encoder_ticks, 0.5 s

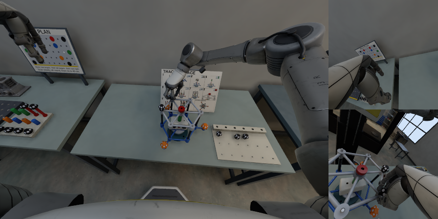R joints 94 38 -110 69 -26 66 72, 612 -36 1029, 2 0 -100, -65 76 -1, 17, tips 16 32 133, 29 55 132, 4 76 136, -11 47 60. L joints 88 104 -60 134 85 -91 81, 504 418 1312, 0 0 -100, -87 -49 0, 35, tips 13 -16 134, 16 -87 136, 7 -47 80, -11 -43 71. Torso joints 790. Base. Camera 133 3 1484, 64 2 -77, 3 -100 0
3116,2483,792,2836,1752,2801,2863,17,16,32,133,29,55,132,4,76,136,-11,47,60,3053,3228,1371,3577,3010,1009,2971,35,13,-16,134,16,-87,136,7,-47,80,-11,-43,71,790,0,0,2048

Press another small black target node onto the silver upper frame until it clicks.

3118,2482,793,2837,1752,2802,2865,50,14,21,134,27,84,135,7,85,135,-11,43,70,3053,3228,1371,3579,3011,1009,2972,35,13,-15,134,16,-87,136,7,-47,80,-11,-44,71,791,0,0,2048
